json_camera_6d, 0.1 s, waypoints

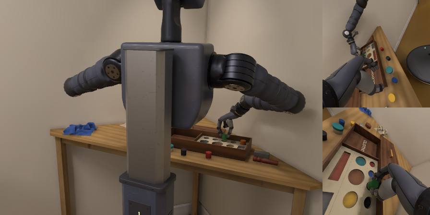R 335 143 1491, -2 97 24, -72 -18 67, 19, tips 15 27 124, 24 62 125, 6 61 125, -10 43 56, -22 42 51. L -24 25 1409, -1 97 24, -96 -8 26, 46, tips 15 -16 124, 23 -77 126, 6 -77 125, -10 -40 66, -21 -39 60. Base. Camera 550, 1 -97 -24
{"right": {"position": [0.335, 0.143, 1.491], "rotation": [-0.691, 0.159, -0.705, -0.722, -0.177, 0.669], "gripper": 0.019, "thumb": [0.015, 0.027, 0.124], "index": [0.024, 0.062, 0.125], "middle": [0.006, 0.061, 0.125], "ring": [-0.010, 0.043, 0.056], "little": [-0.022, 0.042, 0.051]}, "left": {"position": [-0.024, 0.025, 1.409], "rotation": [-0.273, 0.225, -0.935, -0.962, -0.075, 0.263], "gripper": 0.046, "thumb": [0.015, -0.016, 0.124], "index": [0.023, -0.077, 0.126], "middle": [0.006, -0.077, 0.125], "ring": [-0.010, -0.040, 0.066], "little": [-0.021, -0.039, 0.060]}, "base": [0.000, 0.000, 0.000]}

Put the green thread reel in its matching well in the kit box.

{"right": {"position": [0.335, 0.150, 1.492], "rotation": [-0.692, 0.159, -0.704, -0.722, -0.177, 0.669], "gripper": 0.004, "thumb": [0.016, 0.040, 0.121], "index": [0.022, 0.055, 0.124], "middle": [0.006, 0.056, 0.123], "ring": [-0.009, 0.041, 0.057], "little": [-0.021, 0.042, 0.051]}, "left": {"position": [-0.024, 0.024, 1.409], "rotation": [-0.273, 0.225, -0.935, -0.962, -0.076, 0.263], "gripper": 0.046, "thumb": [0.015, -0.016, 0.124], "index": [0.023, -0.077, 0.125], "middle": [0.006, -0.077, 0.125], "ring": [-0.010, -0.040, 0.066], "little": [-0.021, -0.039, 0.060]}, "base": [0.000, 0.000, 0.000]}
